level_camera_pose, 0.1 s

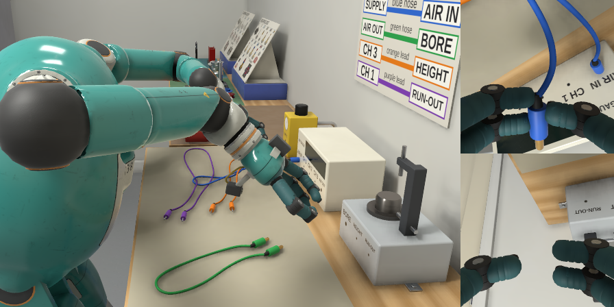R 142 343 690, 73 67 -12, 14 3 99, 23, tips 0 -21 129, 12 19 130, -12 19 130. L 90 414 1184, 67 74 -9, 44 -29 85, 7, tips 0 14 129, 12 -10 130, -12 -11 130. Base. Camera 512, 1 34 94, 100 -2 0
R536586422573567488514503599023t500500500i500500500m500500500 L522603546567574491544471585007t500500500i500500500m500500500 B500500500

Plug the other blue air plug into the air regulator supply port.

R536586422573567487514503599023 L522601557574567497531470590000t500488493i500510495m500511494
